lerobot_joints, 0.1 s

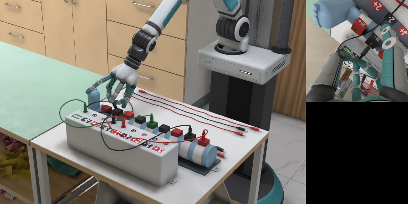R joints 9 27 102 -23 18 -60, 719 -135 136, 52 -21 -83, 33 94 -2, 0, tips 0 -7 135, 89 -29 145, 5 6 136, -6 4 136, -89 -29 145. Torso joints 608. Base. Camera 1972 957 1006, -72 -52 -46, -59 81 1
{"j1.pos": 9.1, "j2.pos": 27.1, "j3.pos": 102.3, "j4.pos": -22.7, "j5.pos": 18.1, "j6.pos": -60.5, "grip.pos": 0, "thumb_x.pos": 0.0, "thumb_y.pos": -7.1, "thumb_z.pos": 135.4, "index_x.pos": 89.3, "index_y.pos": -28.6, "index_z.pos": 145.4, "middle_x.pos": 5.2, "middle_y.pos": 5.6, "middle_z.pos": 135.6, "ring_x.pos": -5.7, "ring_y.pos": 4.4, "ring_z.pos": 136.0, "little_x.pos": -89.5, "little_y.pos": -29.1, "little_z.pos": 144.7, "t1.pos": 608.1, "forward.pos": 0.0, "left.pos": 0.0, "turn_left.pos": 0.0}

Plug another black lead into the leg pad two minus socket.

{"j1.pos": 9.8, "j2.pos": 27.4, "j3.pos": 99.6, "j4.pos": -12.7, "j5.pos": 25.7, "j6.pos": -70.6, "grip.pos": 0, "thumb_x.pos": 0.0, "thumb_y.pos": 1.7, "thumb_z.pos": 127.9, "index_x.pos": 89.2, "index_y.pos": -28.5, "index_z.pos": 145.5, "middle_x.pos": -0.6, "middle_y.pos": -0.6, "middle_z.pos": 130.0, "ring_x.pos": 0.8, "ring_y.pos": -1.0, "ring_z.pos": 129.9, "little_x.pos": -90.3, "little_y.pos": -29.3, "little_z.pos": 144.3, "t1.pos": 607.9, "forward.pos": -0.1, "left.pos": 0.0, "turn_left.pos": 0.0}
